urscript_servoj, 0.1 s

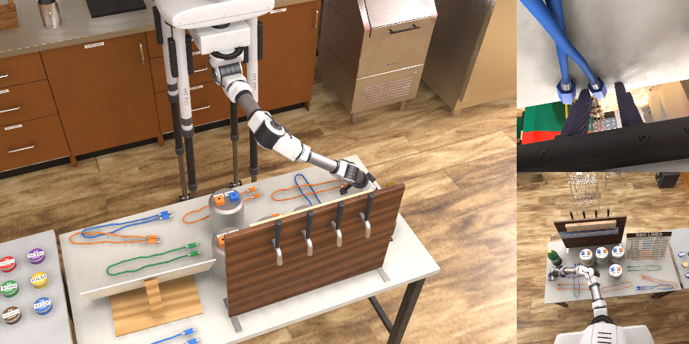R joints -2 84 -121 70 -46 24 126, 710 479 757, -6 67 -74, -100 -9 0, 32. Torso joints 677. Base. Camera 2011 -556 2450, -66 26 -71, 36 93 1
servoj([-0.0356, 1.4689, -2.1045, 1.2233, -0.7958, 0.4234, 2.1959])
rq_move(181)
set_torso([0.677])
set_base([0.000, 0.000, 0.0000])

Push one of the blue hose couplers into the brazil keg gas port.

servoj([-0.0099, 1.4756, -2.1109, 1.2522, -0.7977, 0.4166, 2.1919])
